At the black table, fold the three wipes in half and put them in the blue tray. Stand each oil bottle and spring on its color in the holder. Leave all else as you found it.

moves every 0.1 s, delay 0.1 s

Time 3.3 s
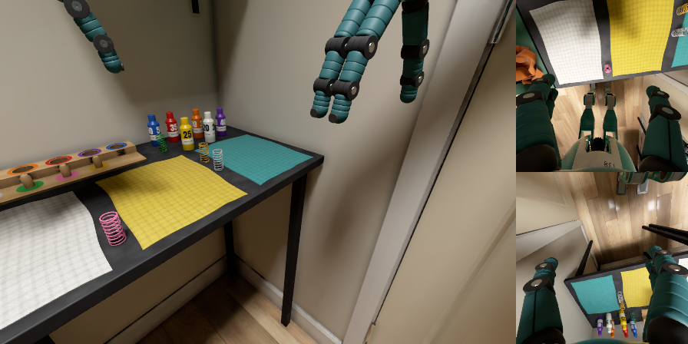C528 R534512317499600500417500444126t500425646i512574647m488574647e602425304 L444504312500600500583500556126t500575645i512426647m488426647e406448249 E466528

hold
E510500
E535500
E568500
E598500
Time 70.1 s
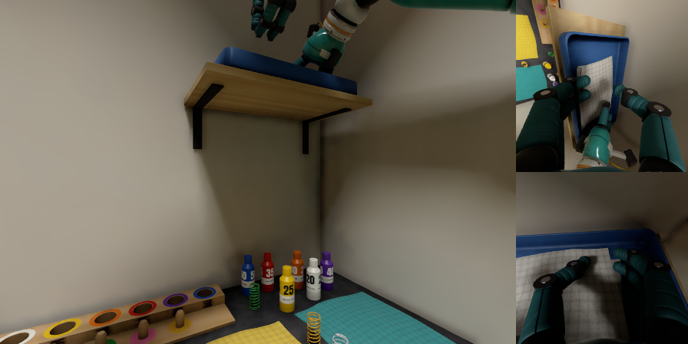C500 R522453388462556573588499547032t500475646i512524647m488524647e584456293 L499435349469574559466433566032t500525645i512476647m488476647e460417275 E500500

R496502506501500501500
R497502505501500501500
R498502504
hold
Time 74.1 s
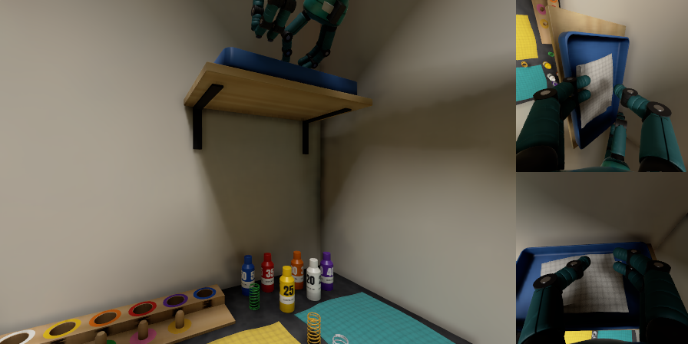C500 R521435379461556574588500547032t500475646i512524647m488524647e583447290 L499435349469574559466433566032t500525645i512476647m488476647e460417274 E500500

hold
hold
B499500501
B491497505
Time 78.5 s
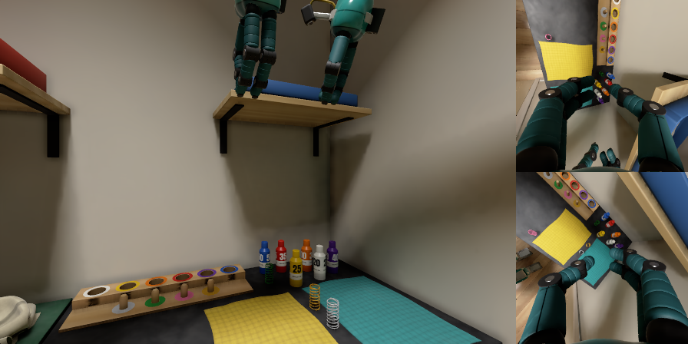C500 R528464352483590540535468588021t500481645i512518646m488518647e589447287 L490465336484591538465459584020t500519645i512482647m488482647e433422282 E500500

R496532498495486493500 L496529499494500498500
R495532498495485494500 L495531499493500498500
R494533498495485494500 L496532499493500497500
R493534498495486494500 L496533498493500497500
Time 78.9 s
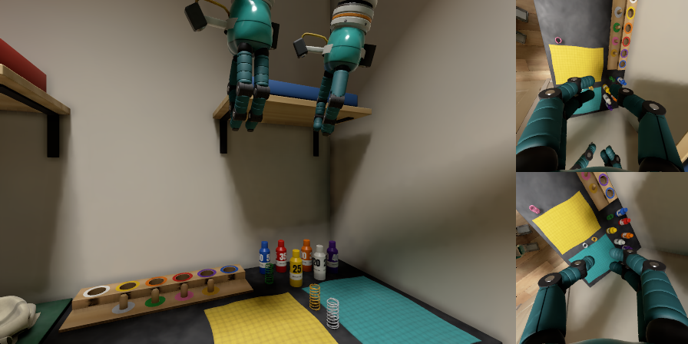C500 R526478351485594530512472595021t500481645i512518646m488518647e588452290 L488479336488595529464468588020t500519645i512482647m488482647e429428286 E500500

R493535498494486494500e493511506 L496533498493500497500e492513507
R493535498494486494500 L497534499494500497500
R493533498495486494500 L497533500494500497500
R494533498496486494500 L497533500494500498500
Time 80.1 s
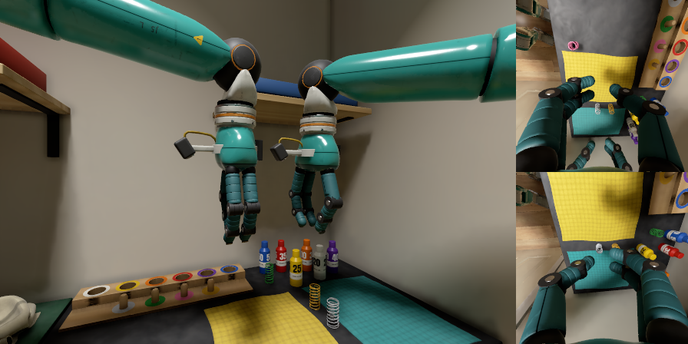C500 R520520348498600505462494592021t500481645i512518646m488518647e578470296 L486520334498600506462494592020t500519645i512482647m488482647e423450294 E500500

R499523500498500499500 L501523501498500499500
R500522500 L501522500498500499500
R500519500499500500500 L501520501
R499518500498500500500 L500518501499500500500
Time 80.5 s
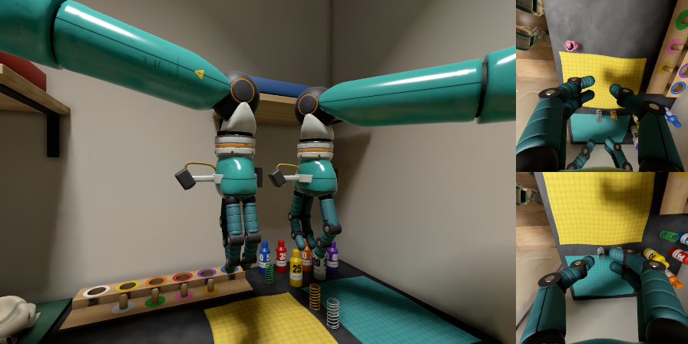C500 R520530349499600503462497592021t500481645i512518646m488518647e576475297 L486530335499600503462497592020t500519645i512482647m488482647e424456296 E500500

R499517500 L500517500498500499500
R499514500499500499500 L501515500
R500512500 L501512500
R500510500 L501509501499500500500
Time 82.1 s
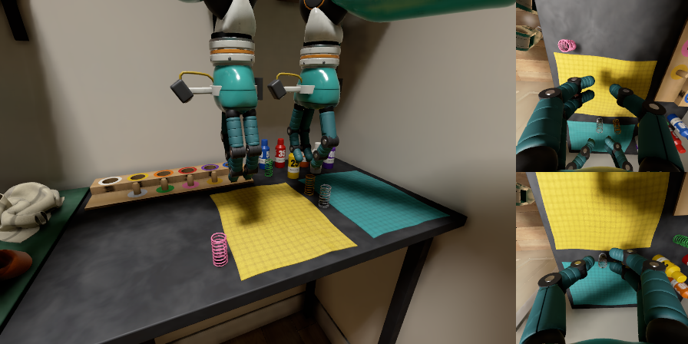C523 R522533348500600500461500592021t500481645i512518646m488518647e577474297 L489533334500600500461500592020t500519645i512482647m488482647e428457295 E500525

hold
hold
hold
hold
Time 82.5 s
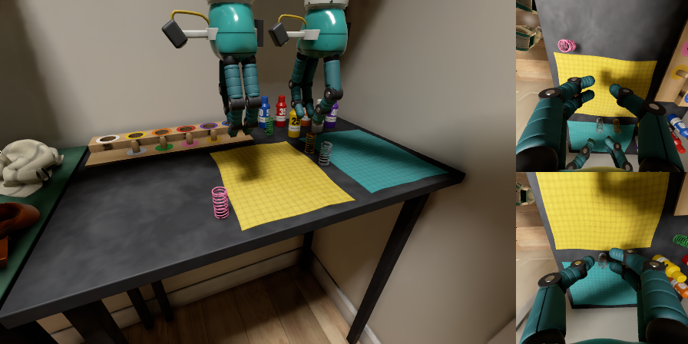C531 R524527348500600500462500592021t500481645i512518646m488518647e579467296 L491527334500600500462500592020t500519645i512482647m488482647e430450296 E500531

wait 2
R500502500 L500502500
R500504500 L499504501
R499507500 L499507502
R498510500 L499510502
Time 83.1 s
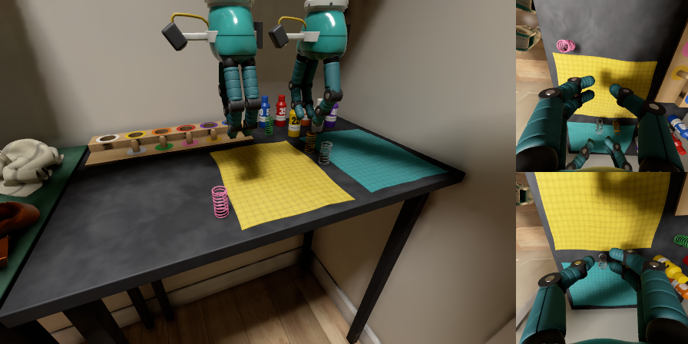C532 R524528348500600500462500592021t500481645i512518646m488518647e579468296 L491528334500600500462500592020t500519645i512482647m488482647e430450296 E500531

R498513500 L498512502
R499514501 L498514502
R499515501 L498516502
R498516501 L498516502
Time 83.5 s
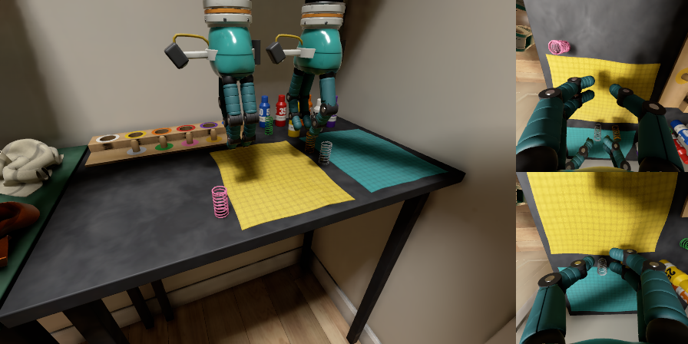C532 R524533348500600500462500592021t500481645i512518646m488518647e578471296 L490533335500600500462500592020t500519645i512482647m488482647e430453297 E500531

R498518500 L499517501
R499518500 L499518500
R500517501 L500517501
R500517500e498505499 L500517501
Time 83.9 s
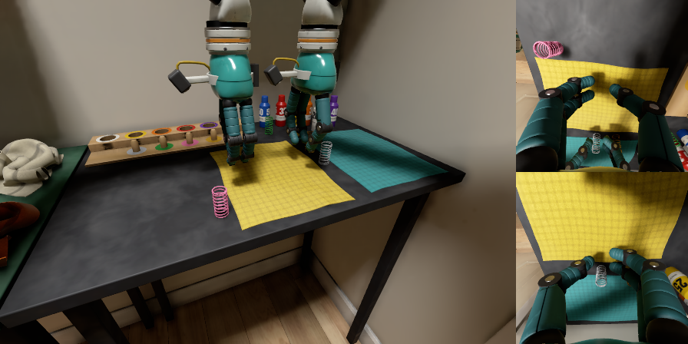C532 R523541348500600500462500592021t500481645i512518646m488518647e576475296 L490541335500600500462500592020t500519645i512482647m488482647e431458297 E500531

R500516499 L500516500
R500514500 L500514500
R500513500 L500513500
R500511500 L500511500
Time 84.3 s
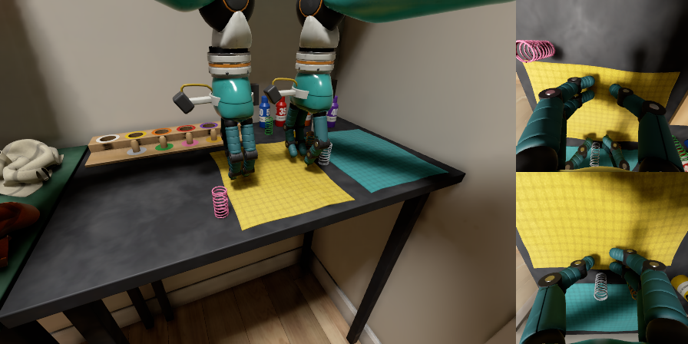C532 R523547348500600500462500592021t500481645i512518646m488518647e575478295 L490547336500600500462500592020t500519645i512482647m488482647e432462297 E500531

R500508500 L500508500
R500506500 L500506499
hold
Rm500501500 L500502500
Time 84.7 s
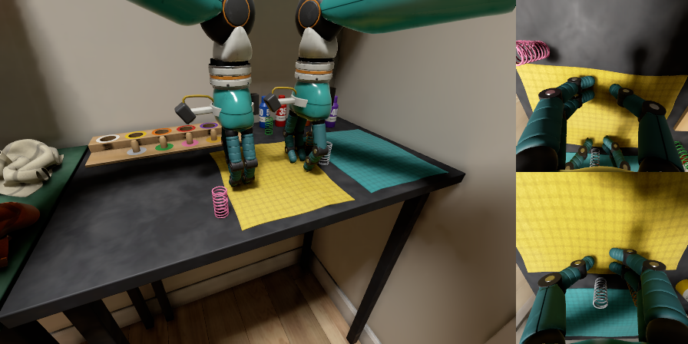C532 R523550348500600500462500592021t500480646i512518646m488518647e574479295 L490551335500600500462500592021t500520645i512482647m488482647e433464297 E500531

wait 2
Rt500505500i500495500m500495500 Lt500495500i500505500m500505500
hold
Rt500505500 Lt500495500m500505500
Rt500500499i500495500m500494500 Lt500495500i500501500m500505500
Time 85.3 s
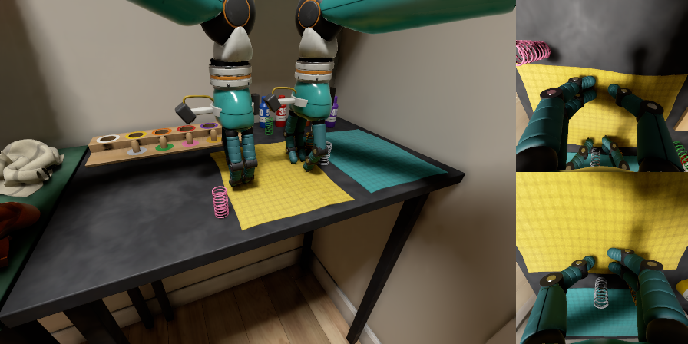C532 R520554353500600500463500593017t500482646i512515647m488516647e571483300 L487554341500600500463500593015t500517646i512483647m488485647e429467304 E500531

Ri500495500m500494500 Lt500495500m500505500
Ri500495500m500494500 Lt500494500m500505500
Ri500495500m500494500 Lt500494499m500505500
Ri500495500m500499500 Lt500499499m500505500
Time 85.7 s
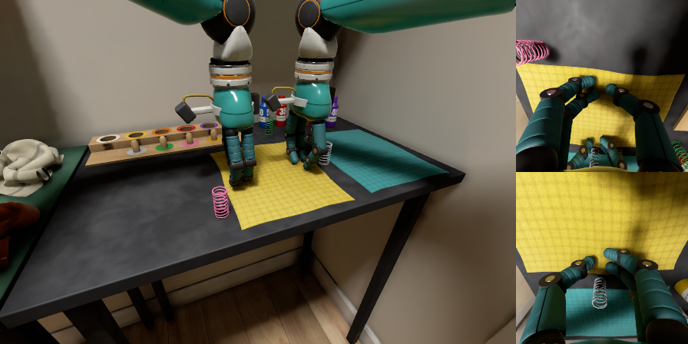C532 R523550348500600500462500592012t500481645i512510647m488512647e574479295 L490550336500600500462500592010t500513646i512482647m488491647e433464297 E500531

Ri500495500 Lm500505500
Ri500495500 Lm500505500
Ri500494500 Lm500505500
Ri500498499m500498499 Lt500493498i500505499m500505498
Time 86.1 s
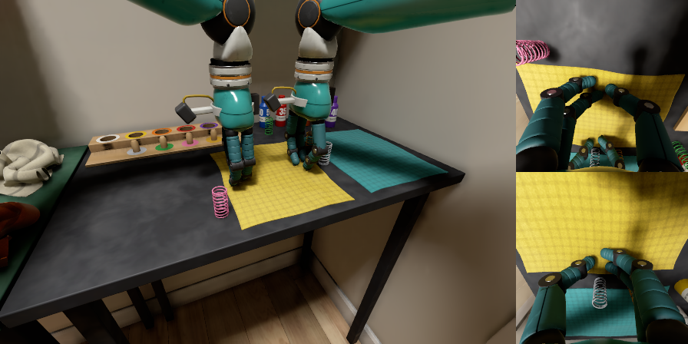C532 R523550348500600501462499592010t500481645i512506647m488512647e574479295 L490551336500600500462500592007t500513646i512484647m488495647e433464297 E500531

Rt500512496i500490495m500489496 Lt500481492i500514495m500513493
Rt500502501i500497499m500496500 Lt500472484i500522490m500521487
Rt500503501i500500501m500496501 Lt500474483i500523489m500522487
Rt500501502i500503501m500498501
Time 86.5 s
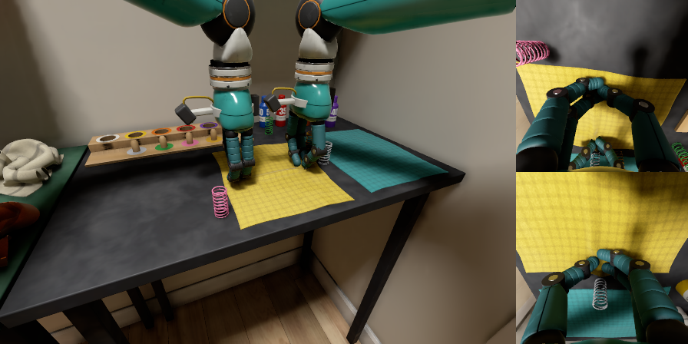C532 R523551348500600500462500592000t500487644i512501646m488507646e575479295 L490551335500600500462500592000t500501641i512496643m488500644e433464297 E500531

Rt500503501m500496501 Lt500481487i500514493
Rt500504500m500495500
Rt500505500
Rt500506499m500500499 Lm500517489
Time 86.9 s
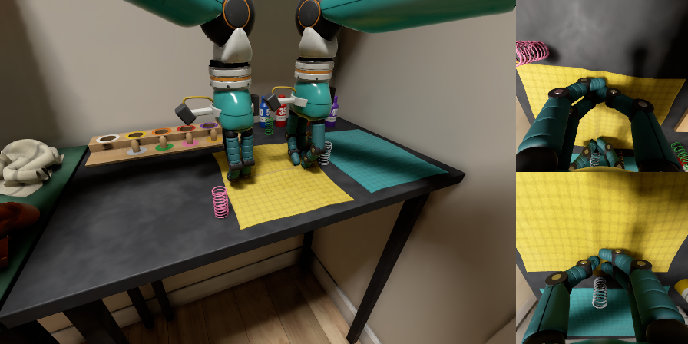C532 R523550348500600500462500592000t500489646i512504646m488505647e574479295 L490551336500600500462500592000t500500640i512497642m488502644e433464297 E500531

Rt500505500 Lt500483489i500512494m500515490
Rt500505500 Lt500489493i500507497m500510494
Rt500505500 Lt500494497i500502500m500506497
Rt500503500 Lt500500499i500498501m500501499
R500500501t500512494i500490496m500489496 Lt500505502i500494502m500499501
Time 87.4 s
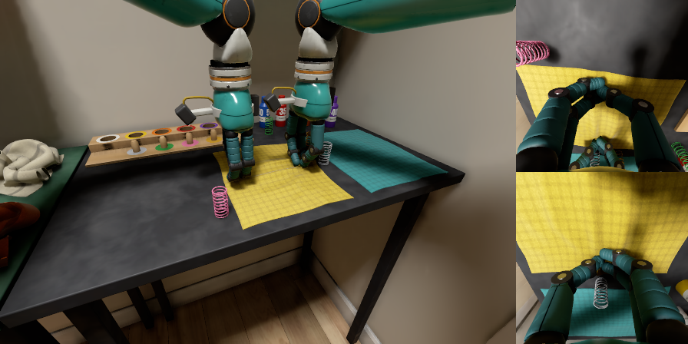C532 R523550348500600500462500592000t500495646i512505647m488507647e574479295 L490551335500600500462500592000t500501641i512495643m488501644e433464297 E500531

Rt500523485i500481490m500480490 Lt500506502i500494502m500499501
Rt500529479i500475486m500474486 Lt500505503i500495502
Rt500526481
Rt500523483 Lt500502502i500499501m500501500
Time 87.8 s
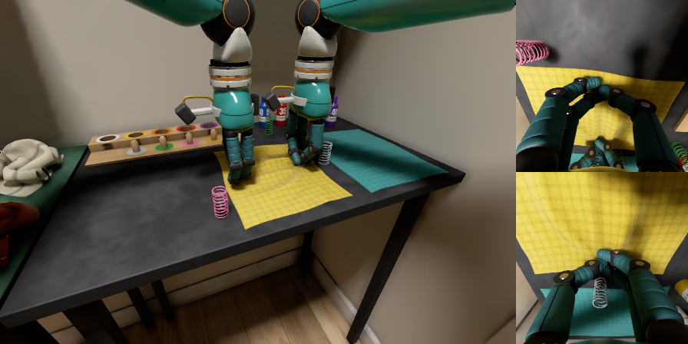C532 R523550348500600500462500592000t500502642i512499644m488499644e574479295 L490551335500600500462500592000t500505642i512491645m488500645e433464297 E500531

Ri500482489m500484490 Lt500495498i500505498m500506497
Lt500484492i500513494m500514492
R500501500t500520486i500483490m500485491 Lt500482489i500515492m500516490
R501502500t500506494i500496496m500498497 L500499500t500496496i500503498m500503496
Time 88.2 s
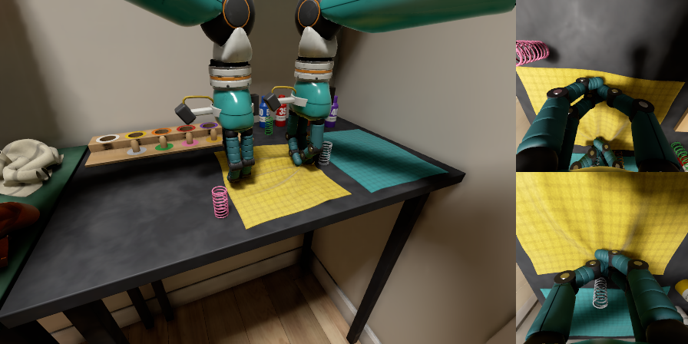C532 R523550348500600500462500592000t500503641i512498644m488497643e574479295 L490551336500600500462500592000t500501641i512495644m488501645e433464297 E500531

Rt500481503i500518502m500518503 L501497500t500519503i500484502m500483501
R501502500t500465504i500532503m500532503 L501496500t500531504i500477503m500468502
R501502500i500530503 Lt500530505i500477503m500471503
Rt500475503i500526502m500525502 L500499499t500520502i500483501m500478501
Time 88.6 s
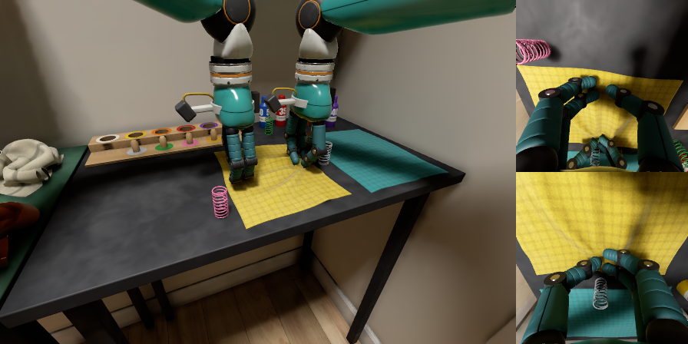C532 R523551348500600500462500592014t500483644i512514645m488514645e574480295 L490550335500600500462500592022t500521644i512480645m488483646e433464297 E500531

Rt500486501i500518501m500517501 Li500490501
Rt500489500i500514500m500514500
Rt500492500i500512500m500511500
Rt500493500m500509500
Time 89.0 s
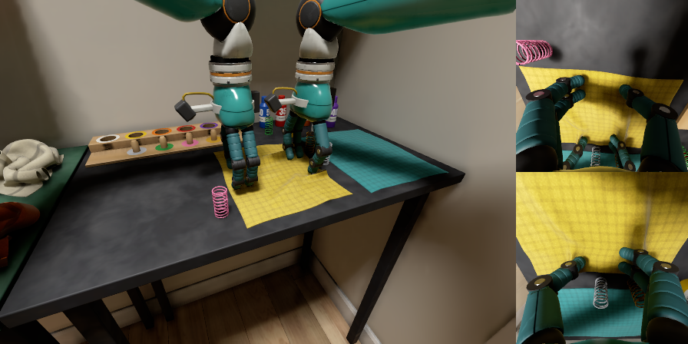C532 R523551348500600500462500592048t500467645i512532646m488532646e575480295 L490550335500600500462500592049t500534645i512467647m488468646e432464297 E500531

Rt500498501i500503501m500504501
Rt500506499i500494500m500494500
Rt500514498i500487499m500488499
Rt500522495i500481497m500482497
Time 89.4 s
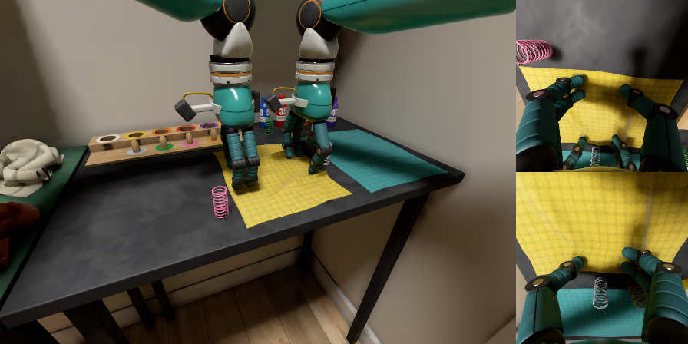C532 R523551348500600500462500592051t500467645i512535646m488534646e575479295 L490550335500600500462500592050t500534645i512467647m488467646e432464297 E500531

R500502499t500516496i500484497
R500500499t500508499i500490499m500491499
R500497499t500483504i500512503m500513503
R499495501m500514503
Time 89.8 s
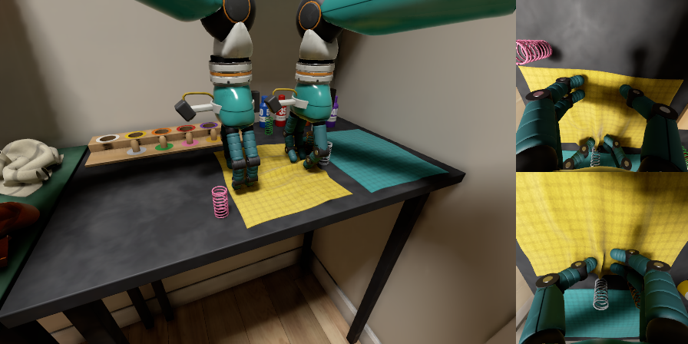C532 R523551348500600500462500592018t500484641i512519644m488519644e575480295 L490550335500600500462500592050t500534645i512467647m488467646e432463297 E500531

R499495502i500512502
R499497503
R499500504
R498501503
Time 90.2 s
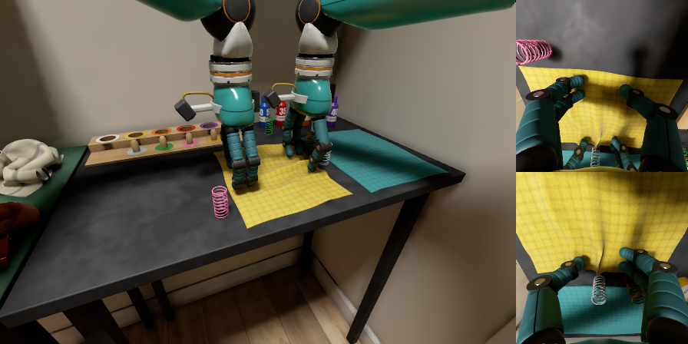C532 R523549349500600500462500592049t500467645i512533647m488533646e574479295 L490550335500600500462500592050t500534645i512467647m488467646e432463297 E500531

R498500502
hold
L500500500
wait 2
R502500498t500505500i500495500m500495500 L500500501i500501500
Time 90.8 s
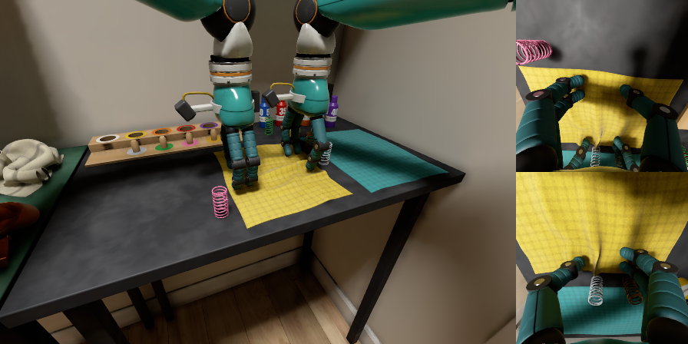C532 R522549350500600500462500592050t500466645i512533647m488533646e573479295 L490550335500600500462500592050t500534645i512467647m488467646e432463297 E500531

R503500497 L500500502t500494499i500505499m500504499
R503501497i500495500 L501500502t500497500i500503500m500503500
R501501497t500503500 Lt500493499i500506499m500506500
R500501498t500509498i500493498m500494499 L500501501t500500501i500500501m500501501
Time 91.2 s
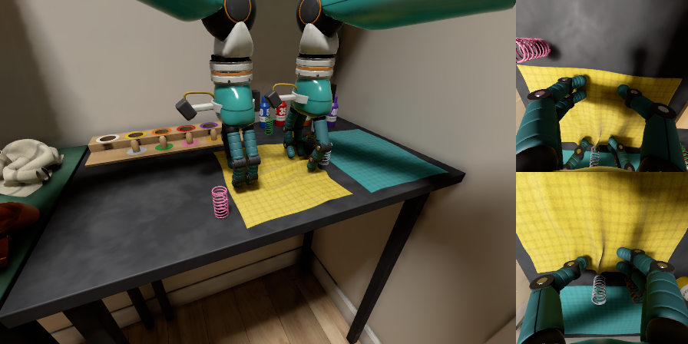C532 R523549349500600500462500592041t500471645i512528647m488528646e574479295 L490550336500600500462500592044t500531645i512470646m488470646e433464297 E500531

R500502500t500502500i500497500m500498500 L500502501i500499500
R500503500t500499500i500501500 L500504500
R500504500t500496501i500502501m500502501 L500505500t500501500i500499500m500499500
R500504500i500502500 L500504500
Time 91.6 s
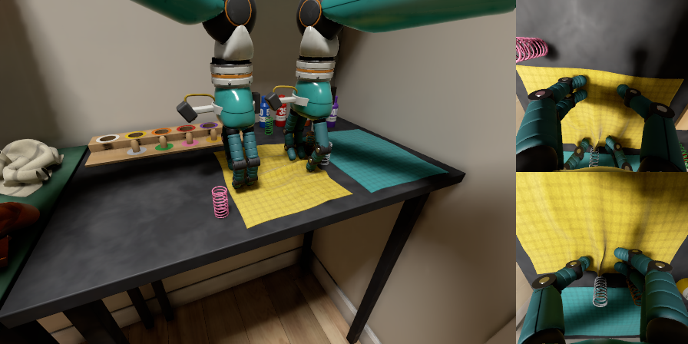C532 R523550348500600500462500592035t500474645i512526646m488526646e575479295 L490551336500600500462500592043t500531646i512470646m488471647e433464297 E500531

R500504500
L500504500
Lm500499500
hold
Ri500502501m500502501 Lt500501500
Rt500503501i500497501m500497501
Rt500511500i500489500m500489500
Rt500512500i500488500 Lm500498500
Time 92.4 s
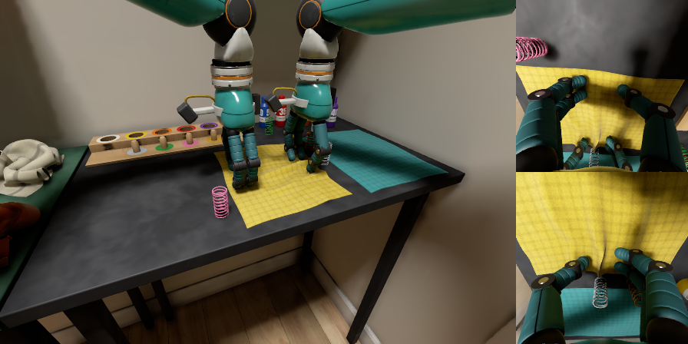C532 R520554354500600500463500593036t500473645i512526646m488526646e571483300 L487554342500600500463500593043t500531645i512470646m488471646e430468304 E500531

Rt500508497i500494498m500494498
Rt500519492i500486495m500482494
Rt500528486i500479491m500473490
Rt500527486i500479491m500473490 Lt500501501i500500501m500499501
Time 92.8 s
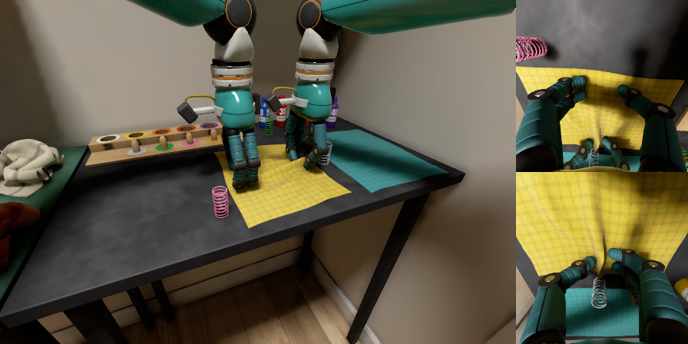C532 R523551349500600501462499592015t500485643i512515645m488520646e574480295 L490551336500600500462500592044t500531645i512470646m488470646e434465297 E500531

Rt500517491m500483493
Rt500512495i500488496m500488496
Rt500508497i500491497m500491497
Rt500505498i500494498m500493498
Rt500503500i500496499m500496499
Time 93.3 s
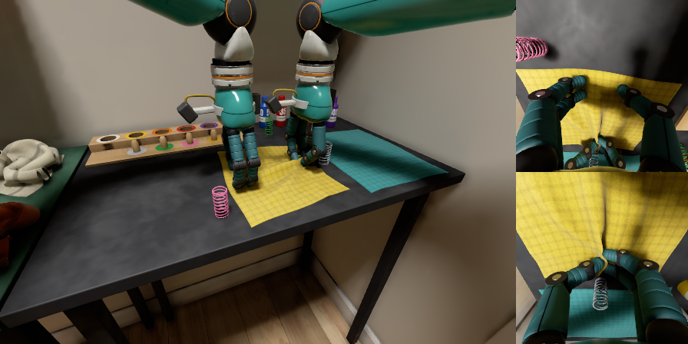C532 R523551348500600500462500592000t500495641i512508644m488507644e574480295 L490551336500600500462500592043t500531646i512470647m488470647e434465297 E500531

Rt500500501i500498500m500498500 Lt500502500
Rt500498502i500500501m500500501
Rt500497502i500501501m500501501
Rt500497502i500501501
Ri500502501m500502501
Rt500499501i500500501m500500501 Lt500497500i500504500m500504500
Rt500509496i500493498m500493498 Lt500495500i500505500m500505500
Rt500519489i500485493m500485493 Lm500505500
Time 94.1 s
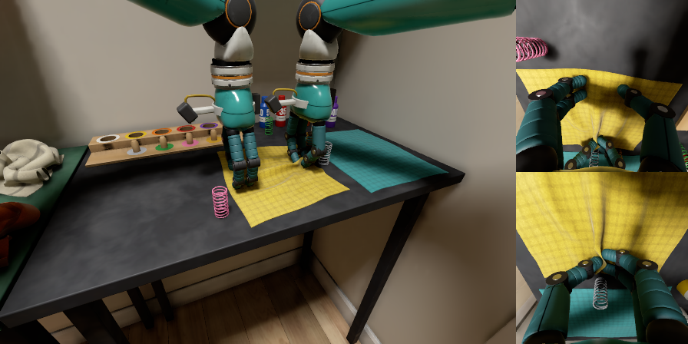C532 R520554354500600500463500593000t500493643i512508645m488507644e571483300 L487554342500600500463500593043t500531646i512470647m488471647e430468304 E500531

Rt500524484i500480489m500480489 Lt500495500i500505500m500506500
Rt500524485m500480490 Lt500494500i500505500m500506500
Rt500523485i500481490 Li500506500
Lt500494500m500502500
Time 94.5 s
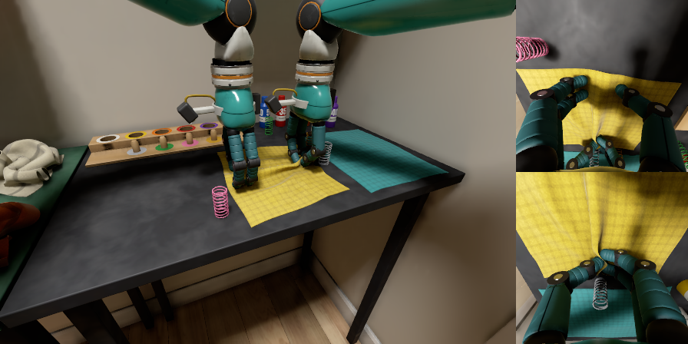C532 R520554354500600500463500593000t500495642i512506644m488506644e571483300 L487554342500600500463500593038t500528646i512472647m488472647e430468304 E500531

Lt500494499i500506499m500502499
Lt500494499i500506499
Lt500493499i500502499
hold
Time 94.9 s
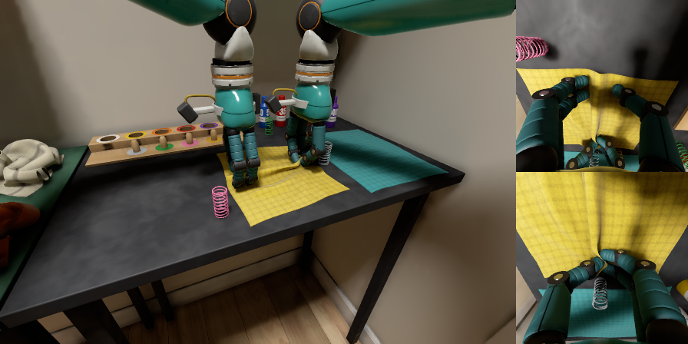C532 R523551348500600500462500592000t500495642i512506644m488506644e574480295 L490551336500600500462500592031t500523646i512474647m488474647e433465297 E500531

Lt500495500i500501500
Lt500495500i500501500
Lt500494498i500505499m500505499
Lt500482492i500516496m500515496
Lt500471485i500525492m500523492
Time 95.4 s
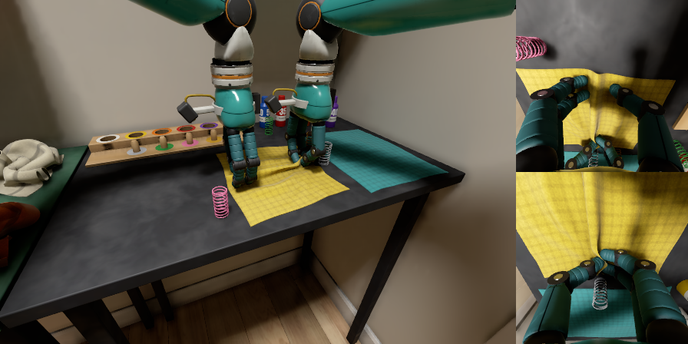C532 R523551348500600500462500592000t500495642i512506644m488506644e574480295 L490551337500600500462500592028t500519646i512472647m488475646e434464297 E500531

Lt500474485i500527491m500522492
Lt500483491i500520493m500517494
L500500500t500486493
Lm500515494
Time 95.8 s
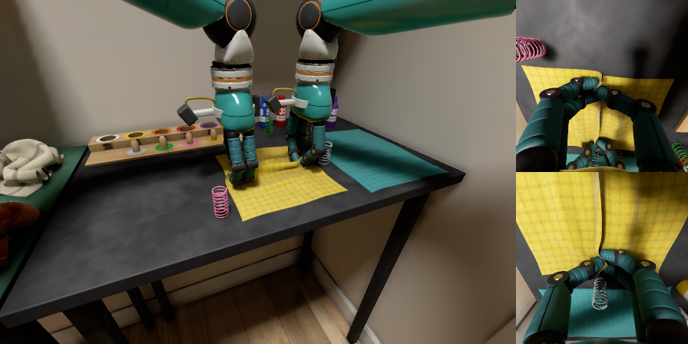C532 R523551348500600500462500592000t500495642i512506644m488506644e574480295 L490552336500600500462500592000t500500637i512488643m488490642e434465297 E500531

Lt500484491i500517493m500516493
hold
Lt500484490i500518492m500517492
Lt500483490
hold
Li500519492
Lt500483489m500518492
hold
Li500520491m500519491
hold
Lt500482488
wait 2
R499499500 L499499500
R499497499 L499497500
